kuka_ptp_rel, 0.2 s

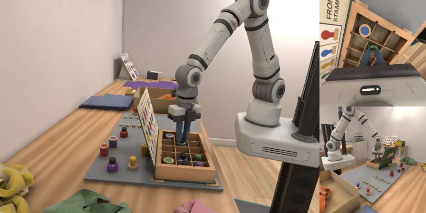R joints -48 29 112 0 40 94, 385 363 70, 0 0 -100, -72 -70 0, 18. Torso joints 452. Camera 286 1101 402, 24 -93 -29, -96 -27 7

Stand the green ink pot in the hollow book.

PTP_REL {A1 0.10, A2 0.88, A3 0.21, A4 0.00, A5 -1.08, A6 -0.10}
GRIP(0.5)
